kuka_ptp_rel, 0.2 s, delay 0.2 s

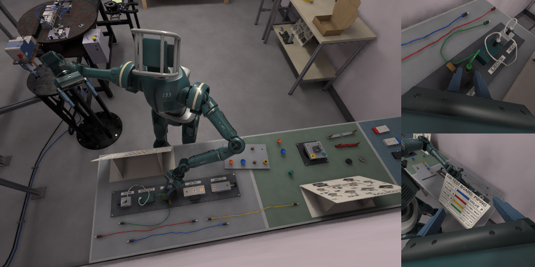R joints 62 79 -8 116 -49 88 -35, 331 -262 1361, 35 74 -58, 93 -19 32, 110. L joints 68 60 -96 113 29 -38 57, 511 197 940, 65 -29 -70, -41 -91 -1, 27. Torso joints 480. Base. Camera 690 444 2099, -46 -15 -88, -36 93 3

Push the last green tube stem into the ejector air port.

R: PTP_REL {A1 0.08, A2 -0.04, A3 -0.04, A4 0.02, A5 -0.03, A6 0.02, A7 0.06}
L: PTP_REL {A1 3.58, A2 1.50, A3 1.37, A4 2.47, A5 5.81, A6 -2.60, A7 -3.11}
L: GRIP(31.1)
